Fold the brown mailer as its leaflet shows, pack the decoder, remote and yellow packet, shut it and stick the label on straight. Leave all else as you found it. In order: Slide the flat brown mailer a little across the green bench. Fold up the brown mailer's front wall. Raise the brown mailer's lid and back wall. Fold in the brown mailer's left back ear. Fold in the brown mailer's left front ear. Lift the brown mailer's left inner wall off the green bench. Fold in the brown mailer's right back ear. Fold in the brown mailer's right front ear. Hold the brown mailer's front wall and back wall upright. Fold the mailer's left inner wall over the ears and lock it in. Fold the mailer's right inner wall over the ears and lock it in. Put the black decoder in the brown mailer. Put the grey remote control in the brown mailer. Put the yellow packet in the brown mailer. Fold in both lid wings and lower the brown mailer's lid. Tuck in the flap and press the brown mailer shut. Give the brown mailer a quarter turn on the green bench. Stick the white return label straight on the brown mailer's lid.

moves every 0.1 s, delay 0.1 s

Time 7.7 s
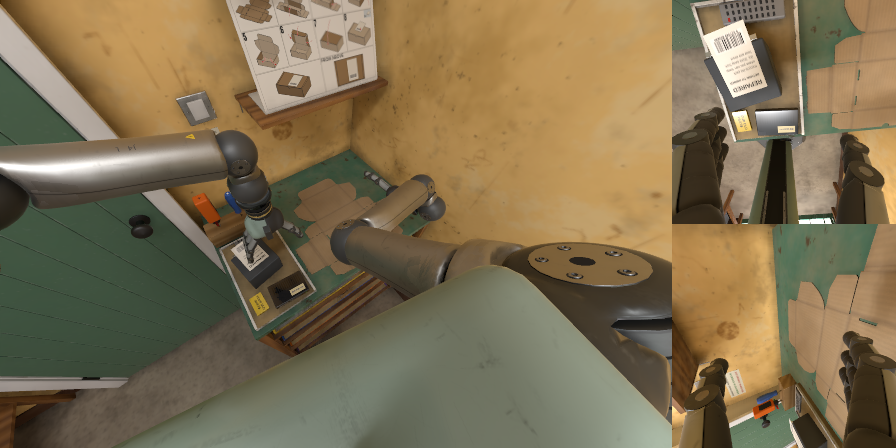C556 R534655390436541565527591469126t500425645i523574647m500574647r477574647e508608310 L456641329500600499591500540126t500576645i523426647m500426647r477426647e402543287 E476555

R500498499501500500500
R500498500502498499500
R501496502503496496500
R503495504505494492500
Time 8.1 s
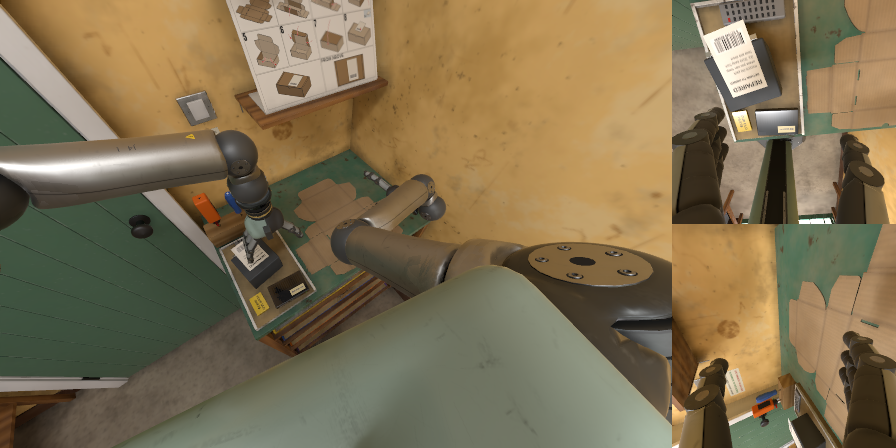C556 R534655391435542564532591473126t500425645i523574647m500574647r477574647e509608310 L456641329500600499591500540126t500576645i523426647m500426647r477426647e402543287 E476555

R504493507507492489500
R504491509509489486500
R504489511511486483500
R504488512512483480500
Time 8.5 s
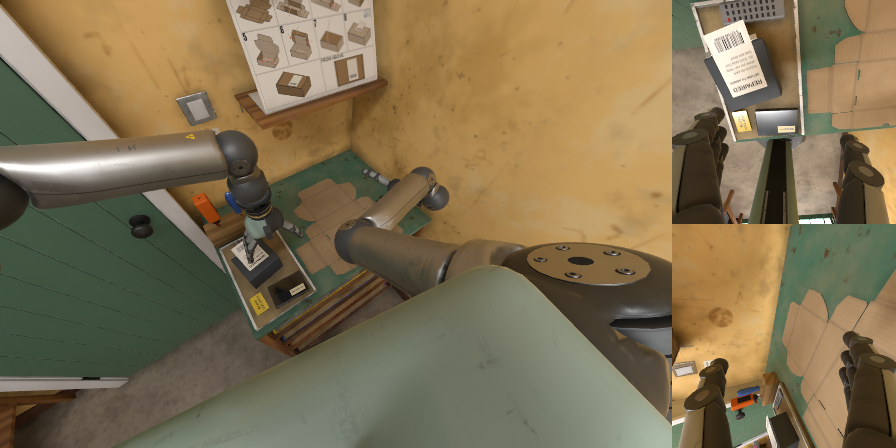C556 R536651396434548558555583493126t500425645i523574647m500574647r477574647e512609311 L456641329500600499591500540126t500576645i523426647m500426647r477426647e402543287 E476555

R503487513514480477500
R502487514516478475500
R500487514516476474500
R497487515517472472500
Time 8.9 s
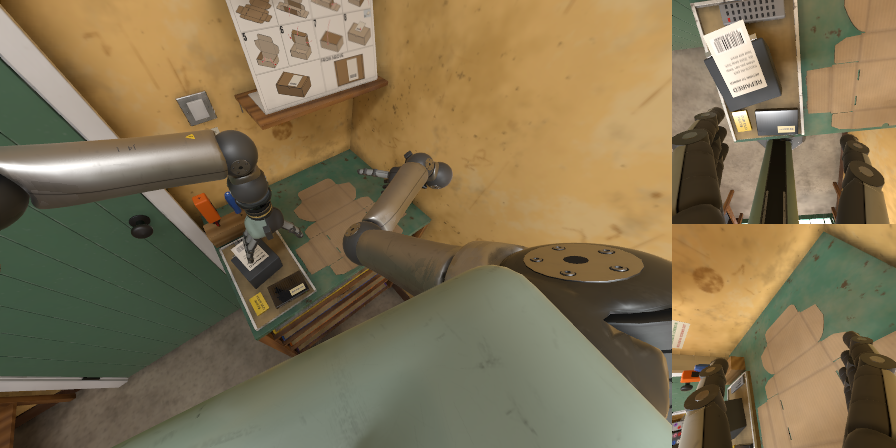C556 R537647402436560549576559528126t500425645i523574647m500574647r477574647e517612311 L456641329500600499591500540126t500576645i523426647m500426647r477426647e402543287 E476555

R494488514517469469500
R491490513518467468500
R487493511517465468500
R483496509516462468500
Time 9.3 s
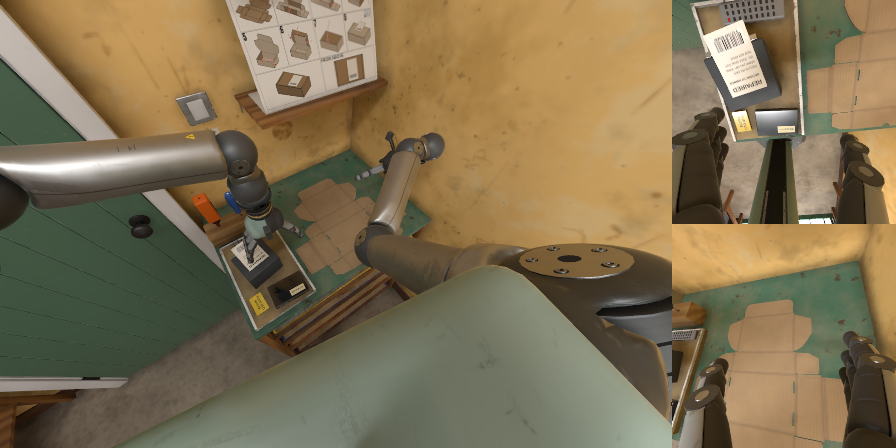C556 R533644408448578536566510575126t500425645i523574647m500574647r477574647e524616311 L456641329500600499591500540126t500576645i523426647m500426647r477426647e402543286 E476555

R480499506515459468500
R478503503513458468500
R477504500512458468500
R477505498510457469500
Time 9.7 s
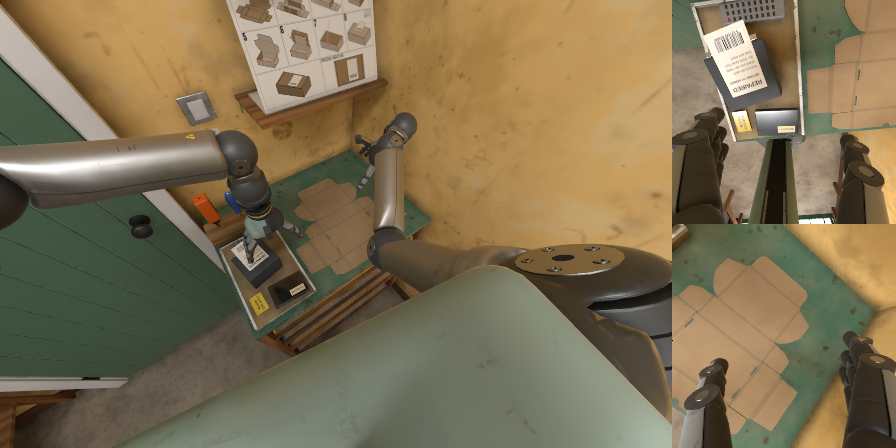C556 R525645410472592526503474597126t500425645i523574647m500574647r477574647e532619310 L456641329500600499591500540126t500576645i523426647m500426647r477426647e402543286 E476555

R478502497508459470500
R481500496506463471500
R485498494505466471500
R490497493504469471500
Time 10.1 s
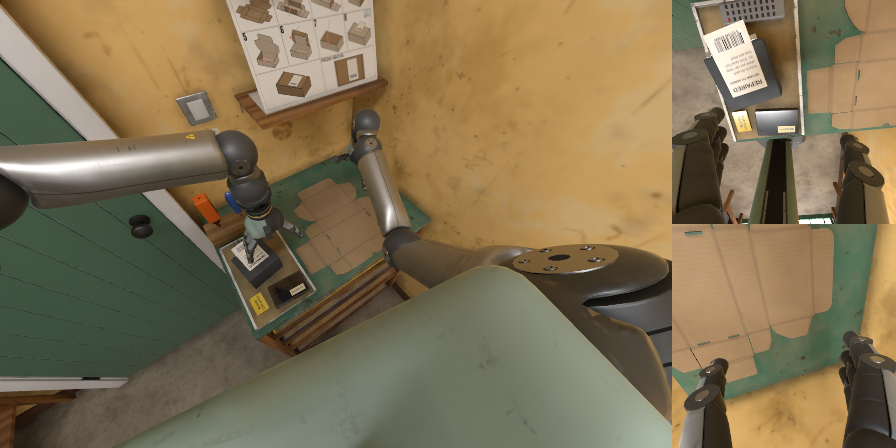C556 R517646409502596526439480577126t500425645i523574647m500574647r477574647e542620312 L456641329500600499591500540126t500576645i523426647m500426647r477426647e402543286 E476555

R495498491503471472500e519495508
R500500491502474472500e517494508
R503503490502477473500e518493509
R507505489501479474500e519492509
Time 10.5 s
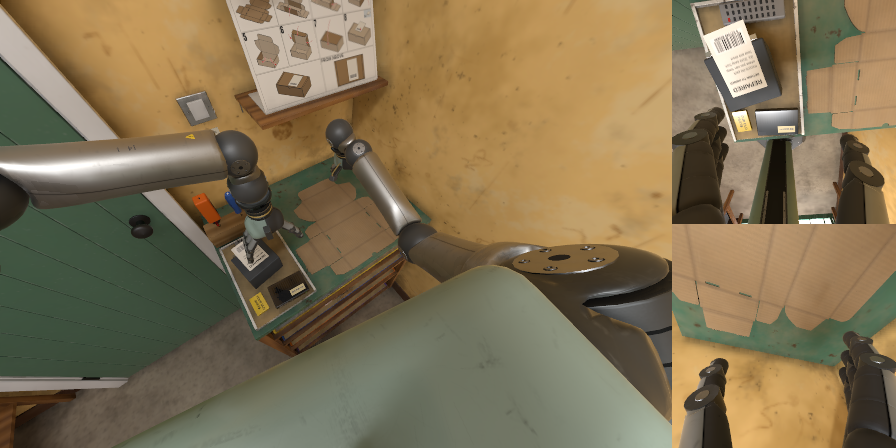C556 R518647405534586537411517542126t500425645i523574647m500574647r477574647e551618315 L456641329500600499591500540126t500576645i523426647m500426647r477426647e402543286 E476555

R509506489500481475500e517492507
R511507490499483477500e515493507
R512507491499485479500e513494506
R512506491499487482500e511494505
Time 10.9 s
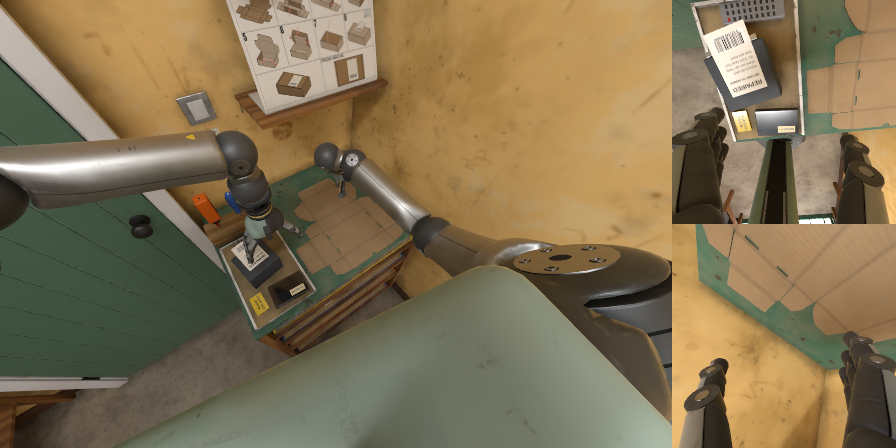C556 R522650402549574546413545521126t500425645i523574647m500574647r477574647e559615317 L456641329500600499591500540126t500576645i523426647m500426647r477426647e402543286 E476555

R511506492499489484500
R510505493499492487500
R509503495499494490500
R506502496499496493500
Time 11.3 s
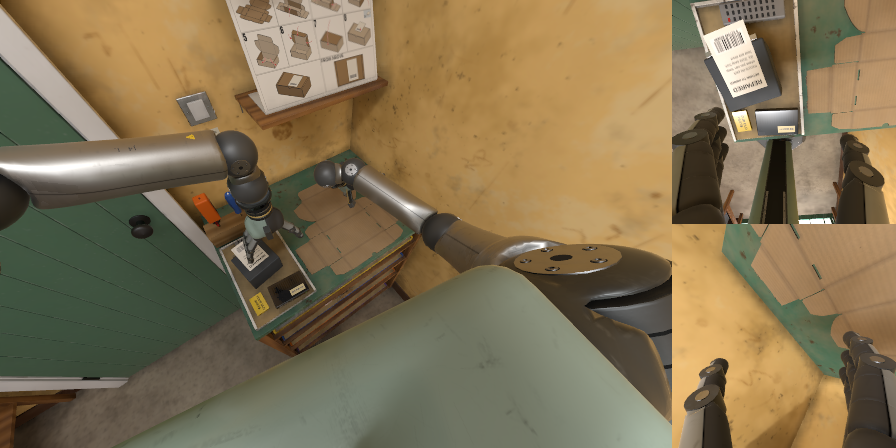C556 R527652400557563552423563508126t500425645i523574647m500574647r477574647e564613318 L456641329500600499591500540126t500576645i523426647m500426647r477426647e402543287 E476555

R503501497499498496500
hold
hold
hold
hold
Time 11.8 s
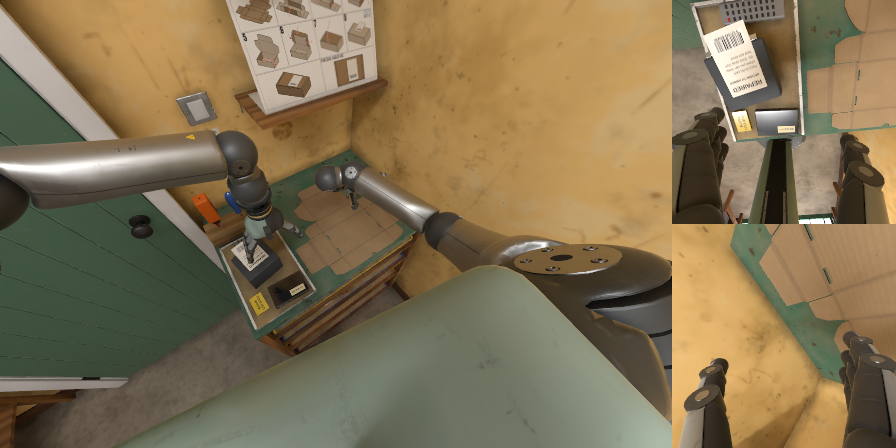C556 R528653400558562553424565507126t500425645i523574647m500574647r477574647e565613319 L456641329500600499591500540126t500576645i523426647m500426647r477426647e402543287 E476555

B500501495
B500501481
B500501463
B500500450
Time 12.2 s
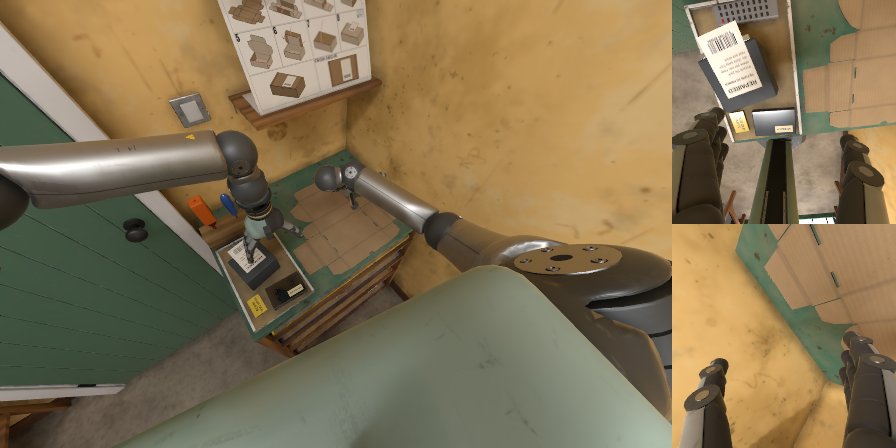C556 R528652400558562552424565507126t500425645i523574647m500574647r477574647e565613319 L456641329501600499591500540126t500576645i523426647m500426647r477426647e402543287 E476555

R503499499 B499500443
B499500445
B499500453
B499500469
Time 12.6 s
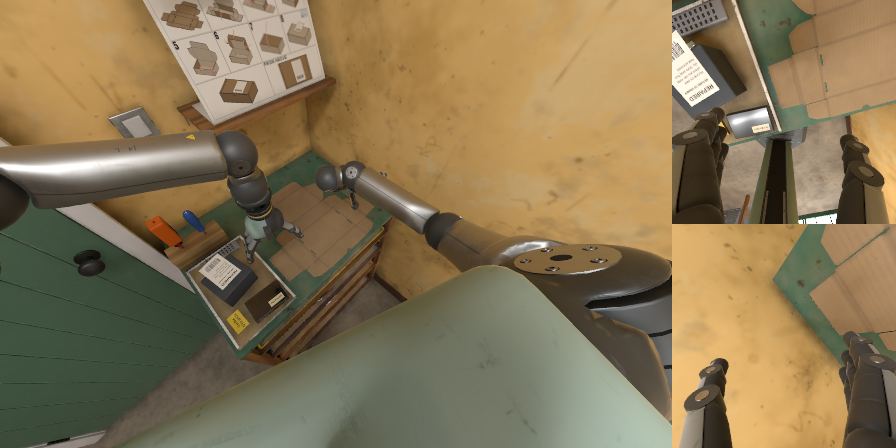C556 R528653399558563552424564507126t500425645i523574647m500574647r477574647e564613318 L456641328500600499591500540126t500576645i523426647m500426647r477426647e401543286 E476555

B500500487
hold
hold
hold
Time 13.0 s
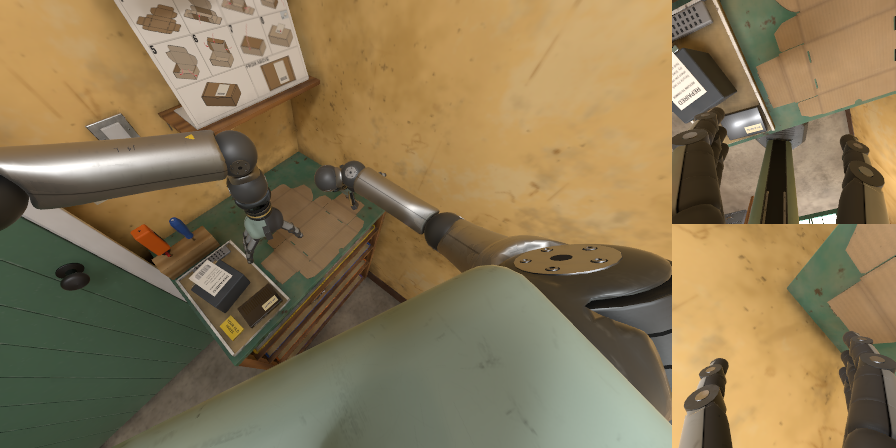C556 R528652400558562553424565507126t500425645i523574647m500574647r477574647e565613319 L456641329500600499591500540126t500576645i523426647m500426647r477426647e402543286 E476555

hold
hold
hold
hold
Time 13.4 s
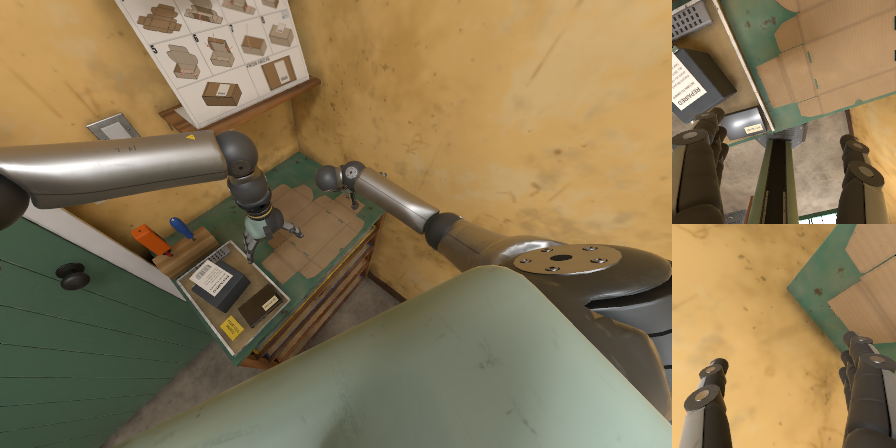C556 R528652400558562552424565507126t500425645i523574647m500574647r477574647e564613318 L456641329500600499591500540126t500576645i523426647m500426647r477426647e401543287 E476555

hold
E502497
E511481
E524459
